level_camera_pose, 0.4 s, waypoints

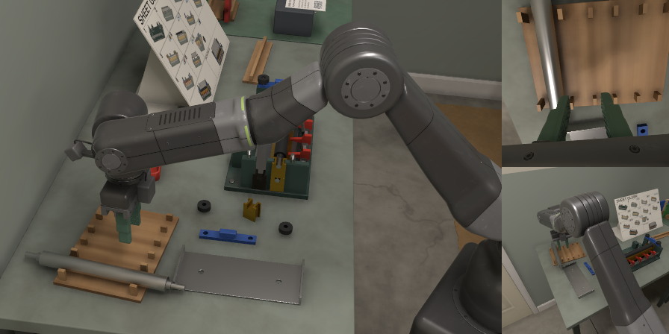R -169 811 825, 0 100 0, 21 0 98, 35. Base. Camera 901, 3 63 78, 100 -5 0
R458703456500600500521500598035 B500500500

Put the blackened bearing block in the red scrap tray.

R484695480500600500517500599035
